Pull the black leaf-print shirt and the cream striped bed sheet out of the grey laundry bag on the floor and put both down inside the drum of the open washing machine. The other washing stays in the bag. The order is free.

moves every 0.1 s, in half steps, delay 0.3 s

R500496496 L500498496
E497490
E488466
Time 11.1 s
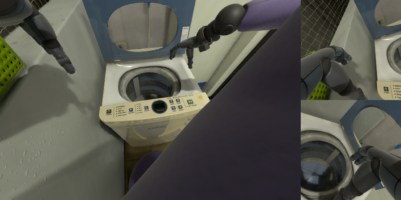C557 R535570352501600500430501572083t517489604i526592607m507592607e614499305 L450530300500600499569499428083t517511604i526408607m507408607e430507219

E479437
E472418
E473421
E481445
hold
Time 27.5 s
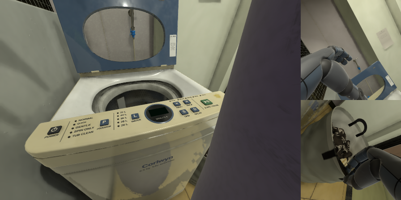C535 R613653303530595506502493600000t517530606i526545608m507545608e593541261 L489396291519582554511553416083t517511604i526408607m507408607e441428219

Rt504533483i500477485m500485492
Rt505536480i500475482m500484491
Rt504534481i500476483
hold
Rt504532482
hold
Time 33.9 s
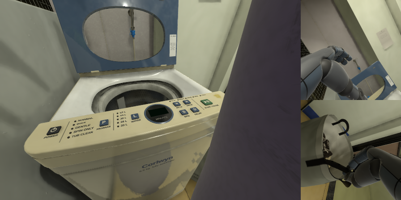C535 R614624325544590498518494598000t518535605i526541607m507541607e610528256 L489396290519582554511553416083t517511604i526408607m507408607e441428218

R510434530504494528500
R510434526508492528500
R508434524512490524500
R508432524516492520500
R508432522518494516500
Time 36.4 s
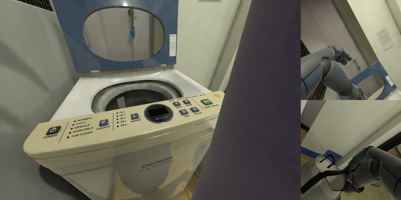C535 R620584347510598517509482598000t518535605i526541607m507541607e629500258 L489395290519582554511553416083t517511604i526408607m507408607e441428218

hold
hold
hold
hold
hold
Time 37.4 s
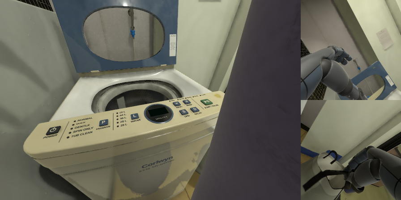C535 R620584347510598517509482598000t518535605i526541607m507542607e628500258 L489395290519582554511553416083t517511604i526408607m507408607e441428218

hold
hold
hold
hold
hold
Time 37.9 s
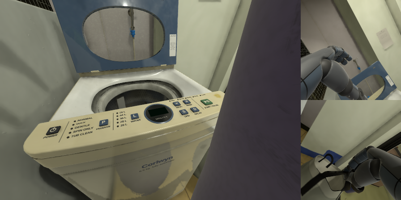C535 R620584347510598517509482598000t518535605i526541607m507541607e629500258 L489395290519582554511553416083t517511604i526408607m507408607e441428218

hold
hold
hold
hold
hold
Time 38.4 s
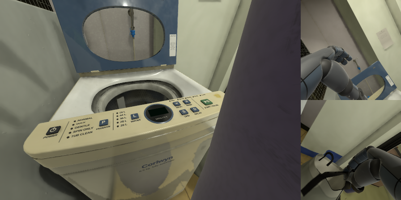C535 R620584347510598517509482598000t518535605i526541607m507541607e629500258 L489395290519582554511553416083t517511604i526408607m507408607e441428218

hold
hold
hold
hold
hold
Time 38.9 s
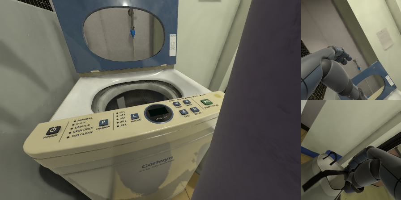C535 R620584347510598517509482598000t518535605i526541607m507541607e629500258 L489395290519582554511553416083t517511604i526408607m507408607e441428218

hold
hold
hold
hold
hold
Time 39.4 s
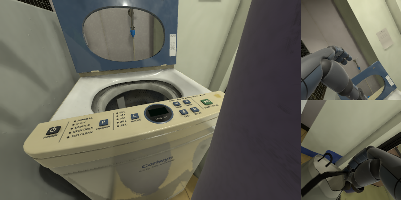C535 R620584347510598517509482598000t518535605i526541607m507541607e629500258 L489395290519582554511553416083t517511604i526408607m507408607e441428218

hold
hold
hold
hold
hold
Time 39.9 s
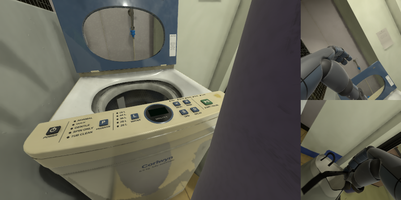C535 R620584347510598517509482598000t518535605i526541607m507541607e629500258 L489395290519582554511553416083t517511604i526408607m507408607e441428218

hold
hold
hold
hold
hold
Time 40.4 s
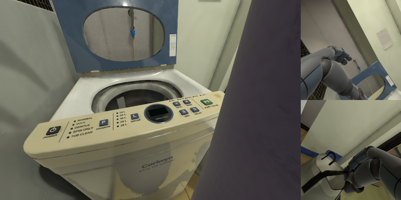C535 R620584347510598517509482598000t518535605i526541607m507541607e629500258 L489395290519582554511553416083t517511604i526408607m507408607e441428218

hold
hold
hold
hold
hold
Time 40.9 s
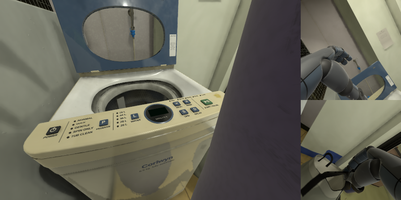C535 R620584347510598517509482598000t518535605i526541607m507541607e629500258 L489395290519582554511553416083t517511604i526408607m507408607e441428218

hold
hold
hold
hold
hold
